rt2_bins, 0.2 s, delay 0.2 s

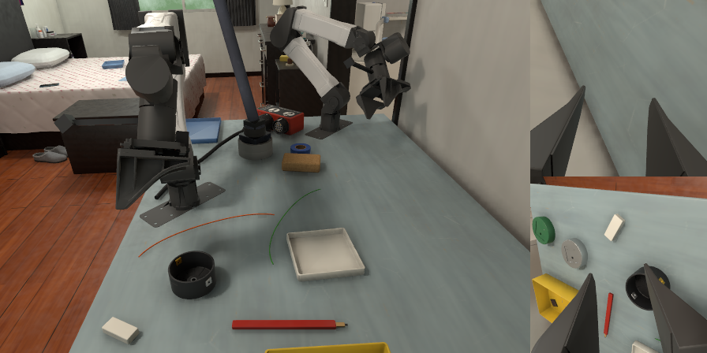R 201 -494 156, 34 -44 -83, -77 38 -51, 48. L 264 198 134, 58 -53 -62, -72 4 -69, 62. Camera 669 -680 441, -60 64 -48, 74 67 -3

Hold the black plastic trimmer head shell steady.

0 138 127 113 175 117 120 126 129 111 133 145 112 81 65
